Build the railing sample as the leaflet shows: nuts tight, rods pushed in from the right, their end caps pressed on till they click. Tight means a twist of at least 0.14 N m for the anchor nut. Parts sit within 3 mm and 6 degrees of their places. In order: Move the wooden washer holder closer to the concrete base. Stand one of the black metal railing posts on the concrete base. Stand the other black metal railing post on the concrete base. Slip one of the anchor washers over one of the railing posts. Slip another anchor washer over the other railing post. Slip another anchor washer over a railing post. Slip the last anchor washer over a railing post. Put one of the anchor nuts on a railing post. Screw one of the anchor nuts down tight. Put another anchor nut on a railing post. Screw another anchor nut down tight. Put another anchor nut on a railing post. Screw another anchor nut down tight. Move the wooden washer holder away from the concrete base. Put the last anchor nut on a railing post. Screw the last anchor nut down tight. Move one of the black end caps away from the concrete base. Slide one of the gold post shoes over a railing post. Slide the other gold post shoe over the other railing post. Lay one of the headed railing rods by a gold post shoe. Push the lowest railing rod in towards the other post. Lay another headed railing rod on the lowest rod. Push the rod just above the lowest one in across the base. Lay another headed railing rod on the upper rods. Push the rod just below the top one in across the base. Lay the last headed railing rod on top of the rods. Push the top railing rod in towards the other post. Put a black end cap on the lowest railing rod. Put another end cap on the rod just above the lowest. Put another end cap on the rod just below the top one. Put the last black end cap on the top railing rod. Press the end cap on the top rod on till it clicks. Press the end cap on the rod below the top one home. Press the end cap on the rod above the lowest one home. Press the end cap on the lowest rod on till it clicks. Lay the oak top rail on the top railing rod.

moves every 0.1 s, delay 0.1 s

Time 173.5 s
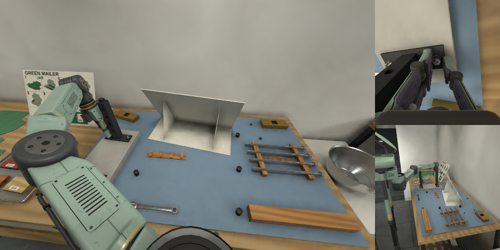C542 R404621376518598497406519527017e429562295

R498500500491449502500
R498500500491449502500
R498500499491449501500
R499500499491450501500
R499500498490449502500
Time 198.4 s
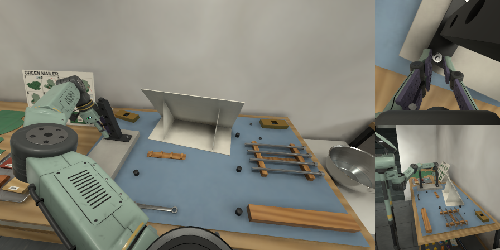C542 R403621374518598497532491406018e431557295

hold
hold
hold
hold
hold
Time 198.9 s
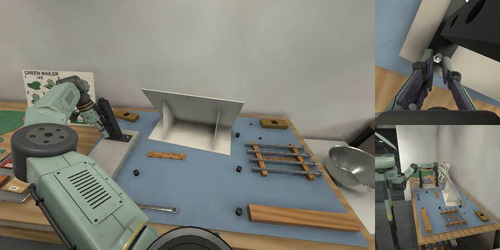C542 R403621374518598497532491406013e431557295

hold
hold
R500500501502510500500
R500500501505526499500
R500500502507537499500
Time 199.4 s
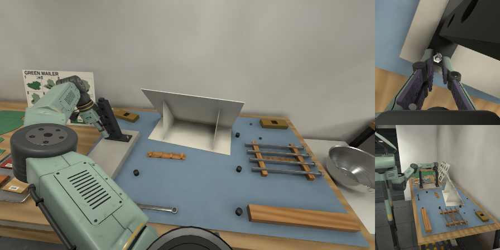C542 R403621374518598497523493403013e431557295

R500500502507540499500
R501500502507541499500
R501500502507541499500
R501500502508540499500
R500500502508539499500
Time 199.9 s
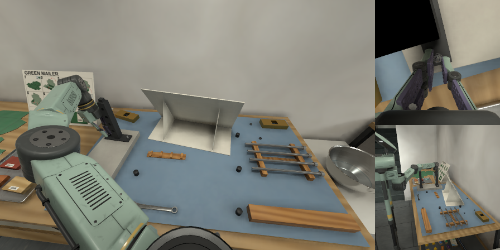C542 R403621376518598496450506414012e431560296

R500500502506531499500
R500500500503516499500
hold
hold
R500500499500501500510
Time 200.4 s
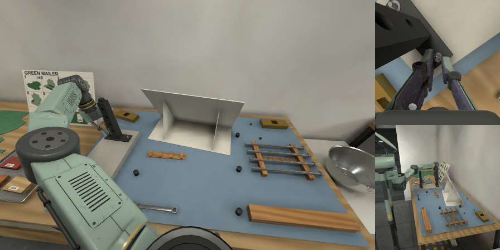C542 R403621376518598497424512437013e431561296

R500500499500501500505
hold
hold
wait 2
R499493501
R497484502500499500506
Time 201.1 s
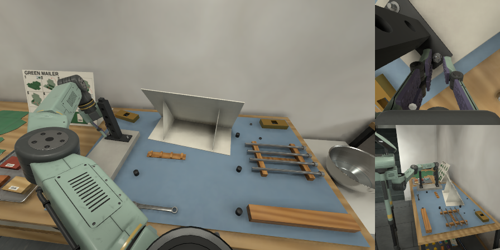C542 R403621376518598497423512437018e430561296

R495477505503495499500
R493474509506490498500
R492474512508487498500
R493476514508486497500
R492476514509485496500
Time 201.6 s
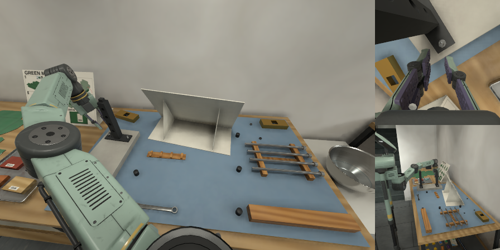C542 R400609380520598507432519429024e432558297

R492474515510485496500
R492473513509485496500
R493472514509485495500
R493472514509485495500
R494471515509484495500
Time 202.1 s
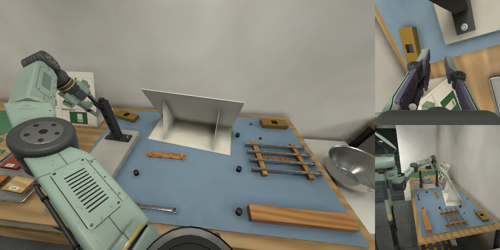C542 R396595387523593529457536418024e433554296

R495471514509485494500
R496471514509486493500
R496471515508485493500
R499470517508485492500
R503470518508486491500
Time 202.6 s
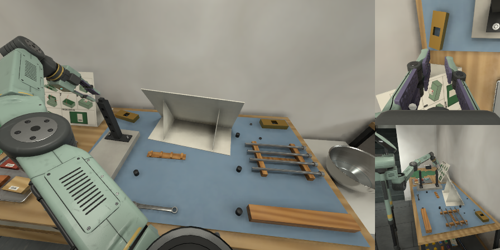C542 R393579395522584550486553416024e433551295

R507472519507487491500
R514473523506487490500
R521476526505488489500
R531484529502490489500
R539492530500493490500
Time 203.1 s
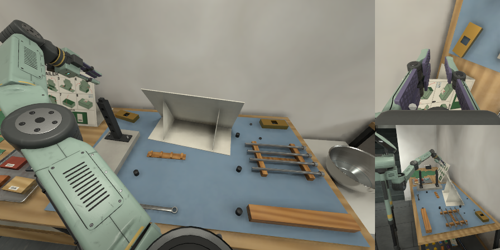C542 R398565405521574564515562423024e437547298

R544501528498497493500
R544507524497499495500
R547511522496501496500
R546514518495503498500
R549516516494504499500
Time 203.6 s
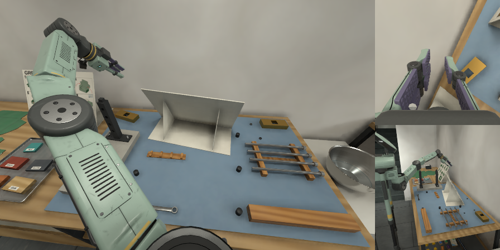C542 R423564421527573563531556423024e443546304

R548517514494504499500
R548518512494505500500
R549519510494506501500
R550519507494507502500
R548518505494507502500e516499510
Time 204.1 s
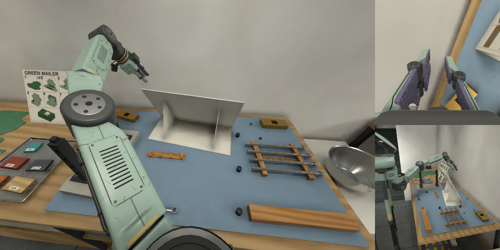C542 R450574429533579551523546414024e451548312

R548519503495507502500
R549519502495507503500
R550519500494508503500
R550518498494508503500
R547518496495508504500
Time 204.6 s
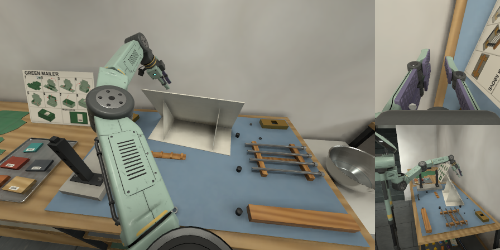C542 R477585430535586538509537408024e459548318

R546517495496509504500
R538514495497507503500
R531512495497506503500
R519507497498504502500
R513504498
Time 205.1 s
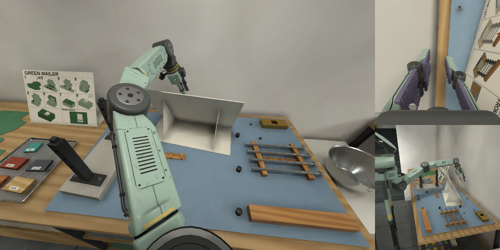C542 R499593428533590527494530405024e467549322

R505502499499501500500
hold
hold
hold
R501500500e504492499
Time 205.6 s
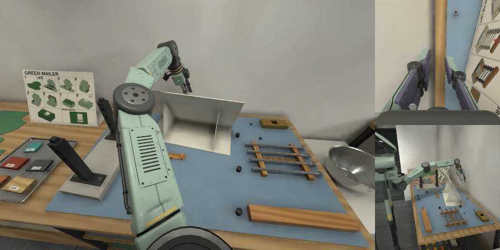C542 R503594427533591524491529405024e469550324

Re507487498
Re508486497
Re508487498
Re509487498
Re510488498
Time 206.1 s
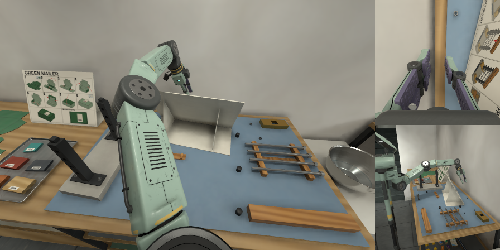C542 R503594427533591524491529405024e472544323

Re511489499
Re511491499
hold
hold
hold
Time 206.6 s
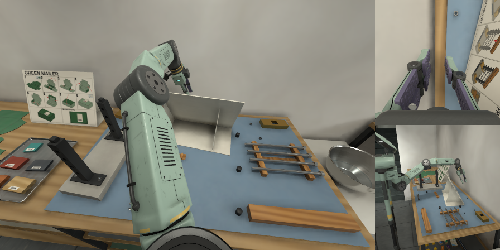C542 R503594427533591524491529405024e477539322

R507503498500502501500
R517506496499504502500e502502502
R532511492497506503500e505506505
R543515488496509505500e509510507
R549516485497511506500e510511508
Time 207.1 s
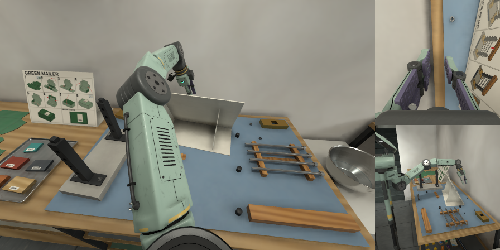C542 R511597425532592521485527405024e478540323

R550516484497511506500e513512509
R549515482497512505500e514513509
R548514481497512505500e518509508
R548514479498512506500e521504506
R549513476498513506500e521505505
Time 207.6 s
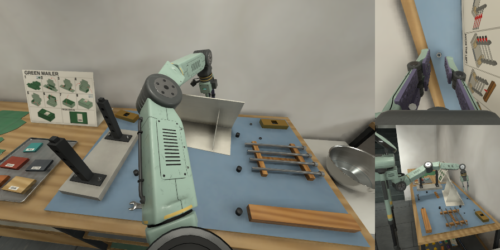C542 R537605416525596509462518409024e486546328

R549513474498513506500e522506505
R547513474499513506500
R546511473499514506500
R546510470499515506500
R544509470500514505500
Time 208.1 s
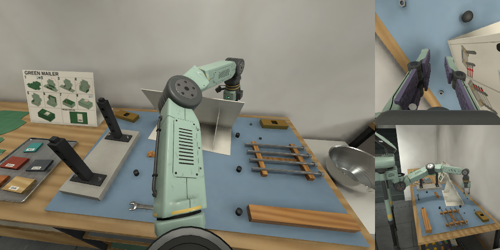C542 R564612402515599501439510421024e499548330

R544508469500514505500
R542507467500514505500
R540507466501514505500
R536505469501513504500e521503498
R531504473501512504500e519507499
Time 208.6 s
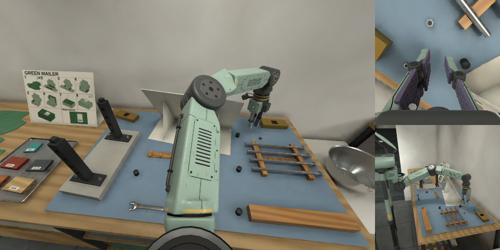C542 R587617384505600499420503441024e513547329

R521503482501508503500
R515502487500505501500
R508501493500503501500
R503501497
hold
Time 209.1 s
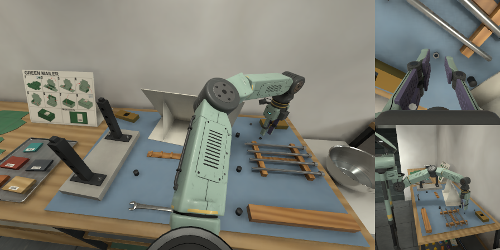C542 R598618375500600500412500453024e521549329

hold
hold
R501500500e501496498
Re504489495
Re507484492
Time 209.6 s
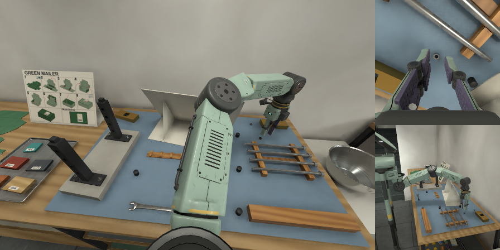C542 R599618374500600500412500453024e521548328

Re508484491
Re509484490
Re507487492
hold
hold
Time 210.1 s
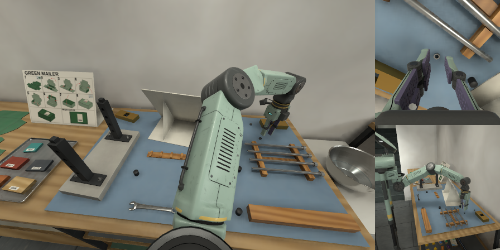C542 R599618375500600500412500453024e526540324

hold
R499505501500504500500
R499510502500509500500e495513507
R498515504500512500500e493519510
R498518506500512500500e494521510
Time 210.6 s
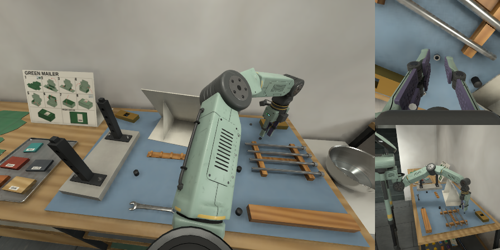C542 R598621375500600500408500461024e525542325

R499518505500508500500e495520509
R499516503e496517507
R499513502e497513505
R500508502e499507502
R500504501e500503501
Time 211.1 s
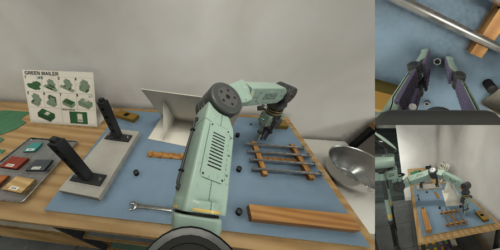C542 R598629377500600500405500470024e523552329

hold
hold
R500499500500500500476
hold
hold
hold
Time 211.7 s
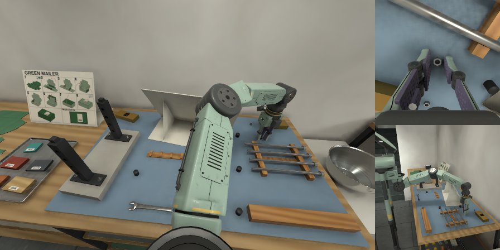C542 R598630377500600500405500470020e523553330

hold
hold
hold
hold
hold
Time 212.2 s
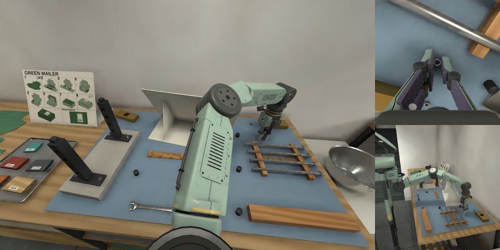C542 R598630377500600500405500470011e523553329

hold
hold
hold
R500492499
R498483496
